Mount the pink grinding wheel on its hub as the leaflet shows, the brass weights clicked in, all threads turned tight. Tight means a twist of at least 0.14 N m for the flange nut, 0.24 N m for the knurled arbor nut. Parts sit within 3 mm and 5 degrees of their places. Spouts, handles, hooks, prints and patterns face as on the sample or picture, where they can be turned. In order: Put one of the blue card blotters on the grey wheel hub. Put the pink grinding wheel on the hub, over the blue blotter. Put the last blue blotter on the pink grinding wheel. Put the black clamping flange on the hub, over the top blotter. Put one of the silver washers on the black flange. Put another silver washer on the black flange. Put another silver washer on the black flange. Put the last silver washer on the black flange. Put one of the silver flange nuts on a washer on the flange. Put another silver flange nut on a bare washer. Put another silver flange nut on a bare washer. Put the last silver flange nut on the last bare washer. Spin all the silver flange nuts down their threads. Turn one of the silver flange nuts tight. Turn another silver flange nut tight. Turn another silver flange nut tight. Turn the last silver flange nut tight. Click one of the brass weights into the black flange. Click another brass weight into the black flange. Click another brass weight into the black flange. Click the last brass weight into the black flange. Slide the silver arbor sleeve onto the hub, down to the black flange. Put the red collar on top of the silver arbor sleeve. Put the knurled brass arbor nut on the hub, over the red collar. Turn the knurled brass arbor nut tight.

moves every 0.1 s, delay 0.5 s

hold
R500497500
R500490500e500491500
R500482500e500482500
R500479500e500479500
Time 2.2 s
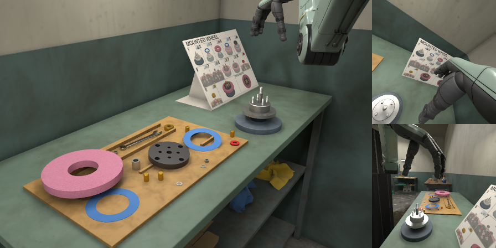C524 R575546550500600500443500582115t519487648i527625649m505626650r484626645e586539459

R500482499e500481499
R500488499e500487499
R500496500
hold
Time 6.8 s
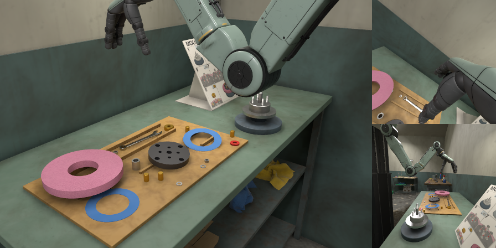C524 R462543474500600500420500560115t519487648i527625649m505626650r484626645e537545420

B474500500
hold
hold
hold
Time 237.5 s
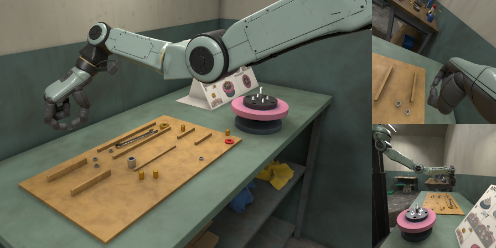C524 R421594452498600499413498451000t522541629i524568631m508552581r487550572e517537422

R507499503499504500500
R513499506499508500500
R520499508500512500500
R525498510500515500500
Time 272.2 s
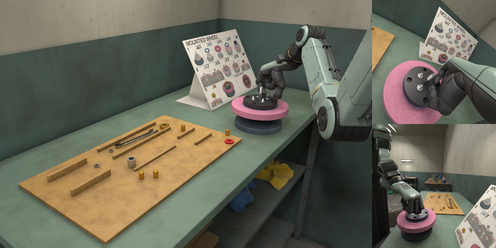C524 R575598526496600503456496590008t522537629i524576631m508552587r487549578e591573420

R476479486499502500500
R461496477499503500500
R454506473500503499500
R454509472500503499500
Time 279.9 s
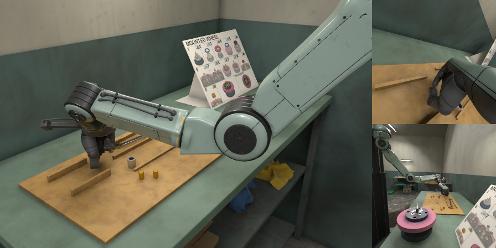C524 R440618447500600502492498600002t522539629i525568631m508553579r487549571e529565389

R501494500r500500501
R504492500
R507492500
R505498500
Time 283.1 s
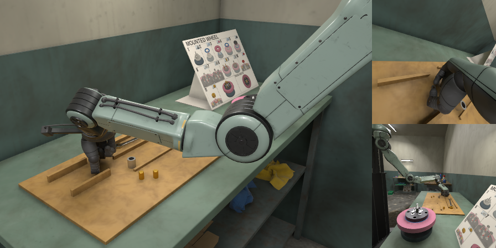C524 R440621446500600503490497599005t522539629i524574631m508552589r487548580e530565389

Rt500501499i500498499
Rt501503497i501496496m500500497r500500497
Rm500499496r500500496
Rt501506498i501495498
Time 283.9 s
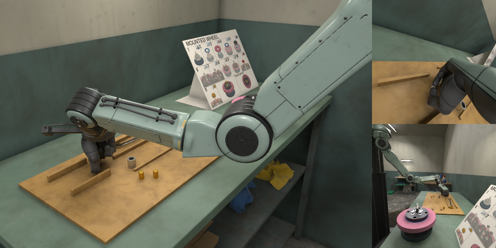C524 R440621446500600503490497599000t522540629i525567631m508553588r487548578e530565389

hold
hold
R500497500t500503499i500497499
R500494500t500501500i501500500m500500501r500499501
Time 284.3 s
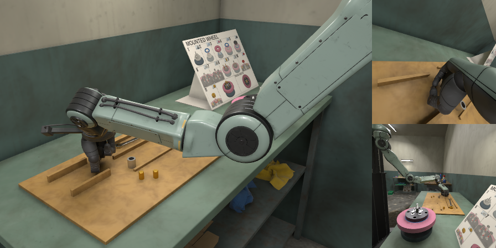C524 R440621446500600503490497599000t522541629i525567632m508552583r487548574e530565389

R500492500t500499500i500501500
R501492500
Rt500498500i499503500m500500502r500500501
R500499500t500495499i499507499m500500505r500500504
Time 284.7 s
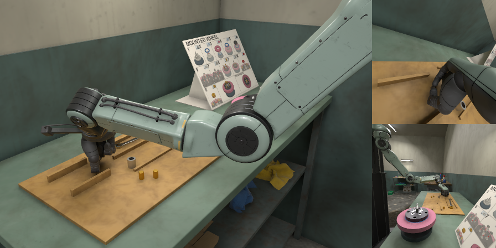C524 R440621446500600503490497599000t522541629i525567632m508552580r487549571e530565389

Rt500492500i499509499m500500506r500500506
Rt500494500i499508499m500500503r500500506
Rt500498500m499500504
R500497500t500501500r500500502
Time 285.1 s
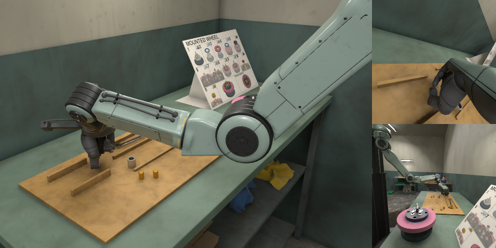C524 R440618446500600503490497599001t522540629i525568632m508552581r487548572e530565389

R500494500500499500500
R502492501500496500500
R506491502500492500500
R506496501500492500500
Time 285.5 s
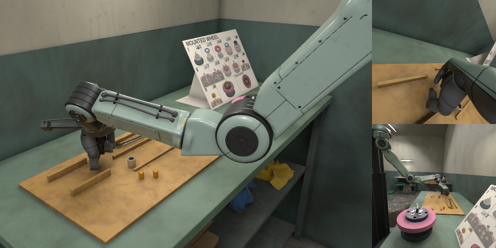C524 R440618446500600503490497599012t522533629i523577631m508552586r487548578e530565389

R504503501500496500500
R501505501m500501501
hold
hold
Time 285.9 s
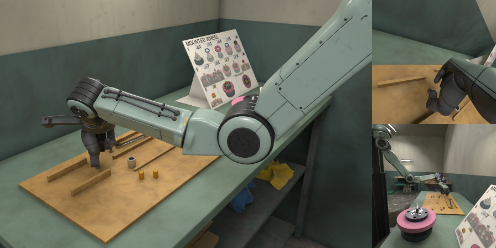C524 R441616446500600503487497599011t522534629i523579631m508552589r487548579e531566389

hold
hold
hold
hold
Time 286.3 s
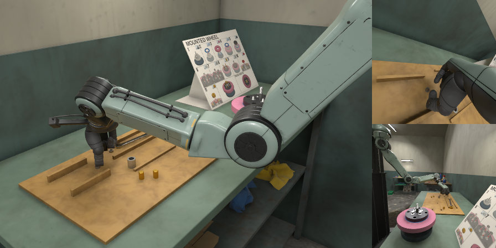C524 R442616447500600503480497598012t522534629i523579631m508552589r487548579e534568389

R499503499500499500500
R498506498
R497510498500499500500
R497512498500499500500
R498509499
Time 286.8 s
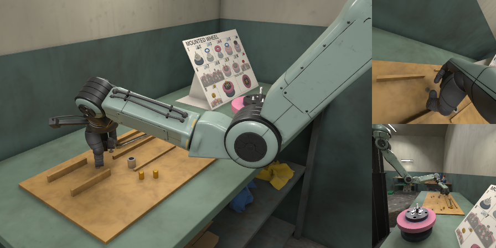C524 R442616447500600503480497598012t522534629i523579631m508553590r487548579e534568389

R499505500
R500502500
hold
hold
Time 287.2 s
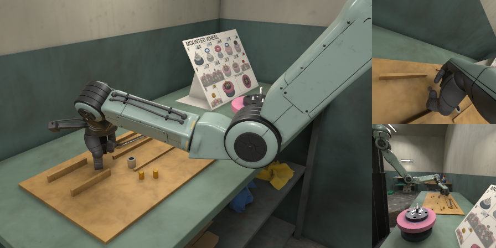C524 R441618446500600503478497598012t522534629i523579631m508553590r487548579e534568388

hold
Rt500503500i500496500
Rt500505500i500495500
hold
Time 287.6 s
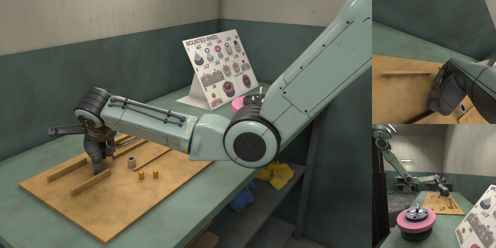C524 R441621446500600503478497598012t522534629i523579631m508553590r487548579e534568388

Ri500495500
Ri500495500
Rt500501500i501495500
Rt500502500i501495500
Rt500503500i501495500
Rt500504500i500495500
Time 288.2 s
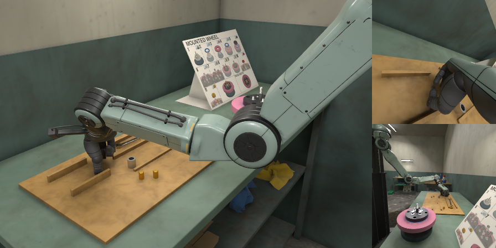C524 R441621446500600503478497598006t522538629i524575631m508553590r487548579e534568388

Rt500500499i500499499
Rt501502498i501497498m500500498r500500498
Rt501503498i501496497m500500496r500500496
Rt501505498
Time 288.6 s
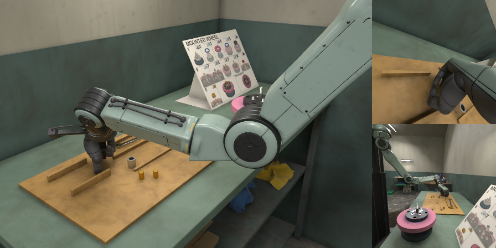C524 R441621446500600503478497598001t522540629i525569631m508553590r487548579e534568388

Ri500496498m500500496r500500496
Rm500500496r500500497
Rt500504498r500500497
Rm500500496r500501497
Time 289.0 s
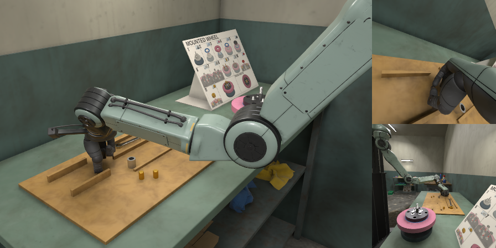C524 R441621446500600503478497598000t522541629i525567631m508553589r487548579e534568388

hold
Rm500500496r500501498
hold
Rr500501498
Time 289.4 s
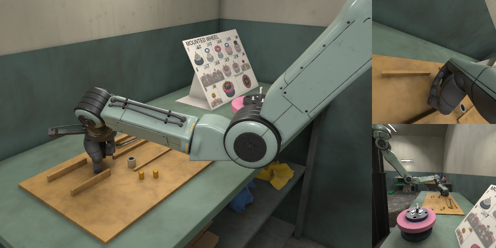C524 R441621446500600503478497598000t522541629i525567631m508553585r487548575e534568388

R501497501500499500500
R502491501
R509482506
R520475513500498500500
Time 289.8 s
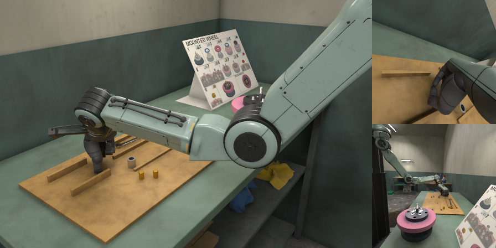C524 R441621446500600503478497598000t522541629i525567631m508553580r487549571e534568388

R531476520499496500500
R539481526499495500500
R544486529500495500500
R546490529500495500500
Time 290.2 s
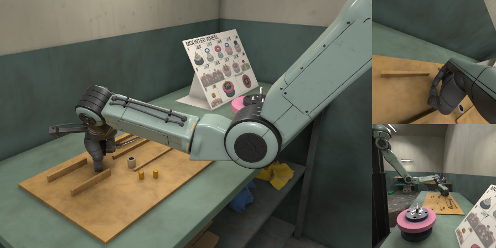C524 R441620446500600503477497597000t522541629i525567631m508553578r487550569e534568388

R546492529499495499500
R545492530500495499500
R545492530500495499500
R546493529500495499500
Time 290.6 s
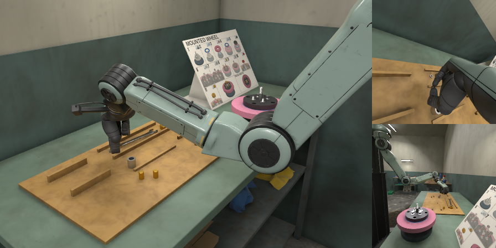C524 R454609454499600502472498596000t522541629i525567631m508553578r487550569e543573391

R546492530500495500500
R545492529500495500500
R545492529500495499500
R546493530500495499500
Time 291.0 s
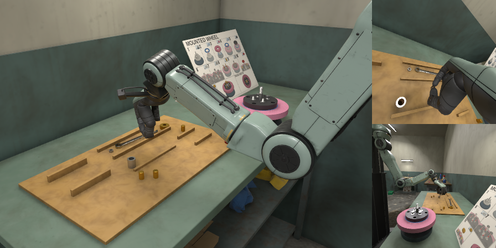C524 R474605468499600502464498593000t522541629i525567631m508553578r487550569e556578393

R546492530500495500500
R546492530499496500500
R545492529500496499500
R545492529500495499500
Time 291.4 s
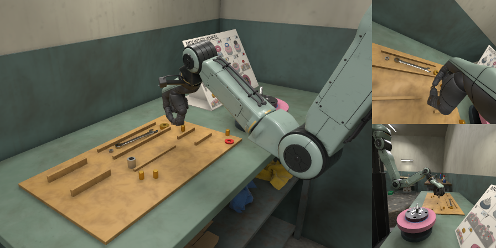C524 R495602481499600501457498590000t522541629i525567631m508553578r487550569e565580396

R545492529500495499500
R546491530500495499500
R546492530500495499500
R545492530500495500500
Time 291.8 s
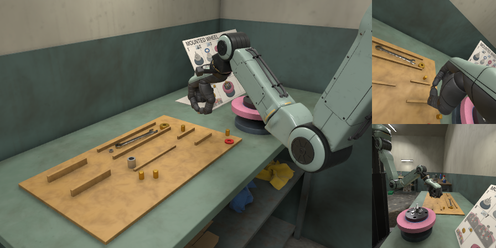C524 R515598494499600501450499587000t522541629i525567631m508553578r487550569e572579402

R544492528500495500500
R541493526500496499500
R532494521500497500500
R521495514500498500500
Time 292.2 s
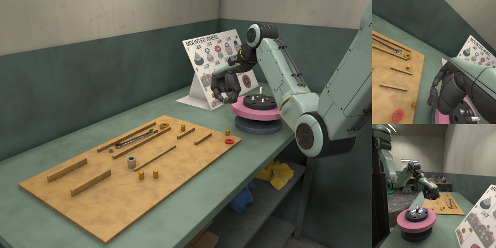C524 R533595506500600501444499583000t522541629i525567631m508553578r487550569e577577411

R511498507500499499500
hold
R500499500
hold
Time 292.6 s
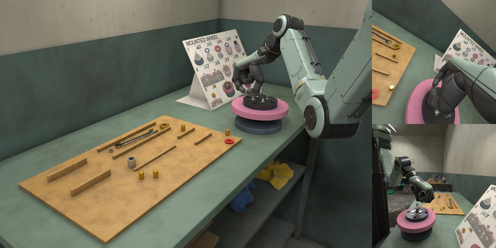C524 R553592518500600500437500578000t522541629i525567631m508553578r487550569e584571422

hold
hold
hold
hold
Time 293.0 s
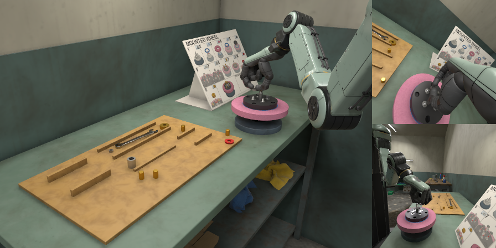C524 R562590524500600500435500576000t522541629i525567631m508553578r487550569e587569426

R500505500500500502500
R500510501500500503500
R500512501500500504500
R500512501500500504500
R500510501
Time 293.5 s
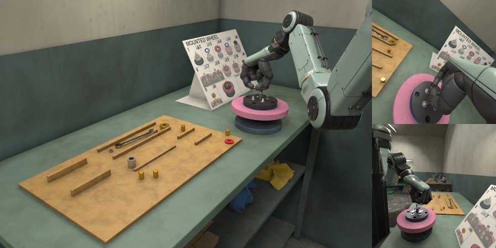C524 R562590524500600500435500576000t522541629i525567631m508553578r487550569e587569426

R499507500
R499506499
R500505500t501503499
R500505500t501504499
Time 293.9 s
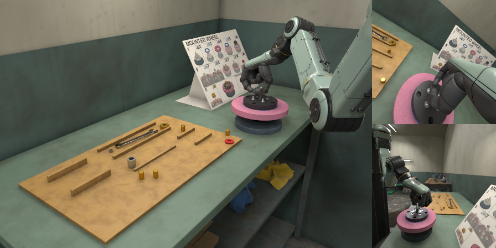C524 R561594524495600500435497576000t522541629i525567631m508553578r487550569e588570425

Ri501496498
hold
Rm500500501r500501500
hold
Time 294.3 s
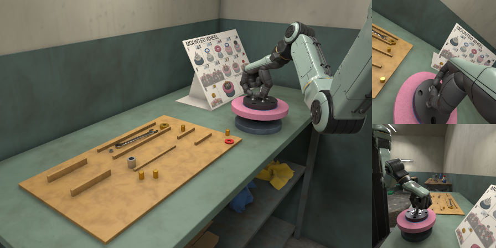C524 R561597525495600500435497576000t522541629i525567631m508553577r487550569e588571424

hold
R500500500500500500500
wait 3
Rt500503499i500498499
Rt500501500i500499500
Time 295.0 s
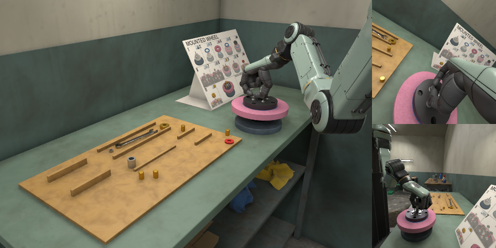C524 R561597525495600500435497576001t522540629i525566631m508554577r487551569e588570424

Rt500499500i500501500
hold
Rt500498500i500502500
Rt500498500i500502500
Rt500495500i499504500
Ri499508500m500498504r500498504
Rt500498500m500500506r500498507
Rt500501500m500501508r500498508
Rm500500510r500499506
Rt501502499m500499506
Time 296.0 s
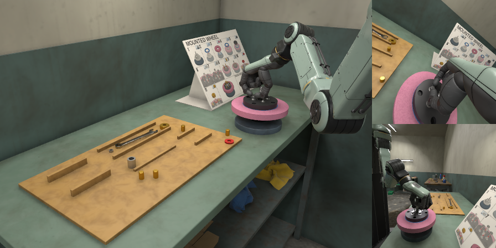C524 R561597525495600500435497576003t522539629i525568631m508554577r487551569e588570424

Rm500500502r500500502
Rm500499500
Rm500500501r500500501
Rm500500501
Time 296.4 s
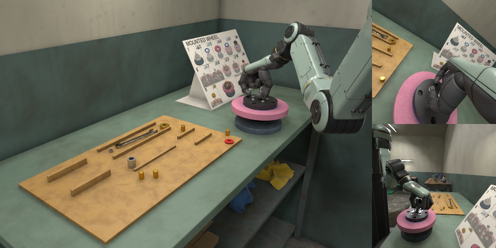C524 R561597525495600500435497576010t522535629i524576631m508553583r487549575e588570424

hold
R499498500t499496500i499503499
R499494499t500493500i499506499
R495487496500501500500t500490500i499509499
R484480490499504500500t500489500i499510500
R472479483499507500500t499489505i498511505
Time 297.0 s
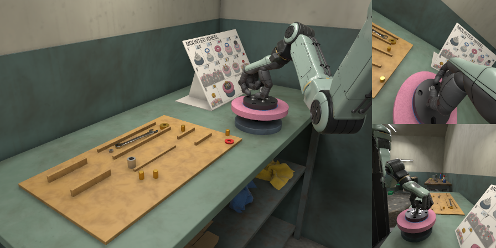C524 R561597525495600500435497576008t523537628i524576631m508552590r487548579e588571424

R461486477500509500500t496489511i497511510
R454496474500511499500t496489515i497510514
R453503474500511499500t499491514i499509514
R453506474500511500500t502491510
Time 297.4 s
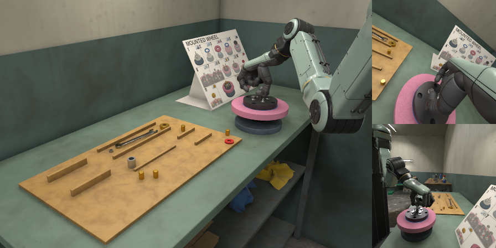C524 R559593523495600500436497577019t522529628i523584630m508553590r487548580e588570424

R454507474500511500500t502495504i500506504
R454507473500511499500t502497501
R453507473499511499500t501498500
R453507474499511500500
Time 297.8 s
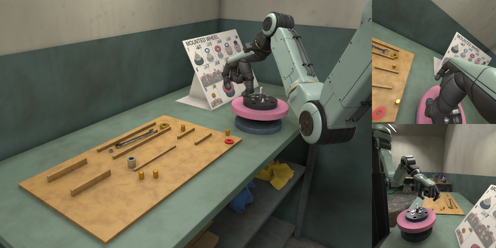C524 R541588513496600501449497586041t518515642i519598643m508553590r487548580e580574418

R453507474500511500500t498499500
R454507474500510500500
R454506474500510500500
R454506474499511500500
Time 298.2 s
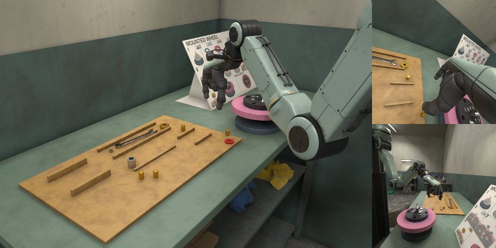C524 R524591503497600501463498593051t521509648i519605650m508553590r487548580e572577408

R453507473499511500500
R453507474500511499500
R454507474500511499500
R454506474499511500500
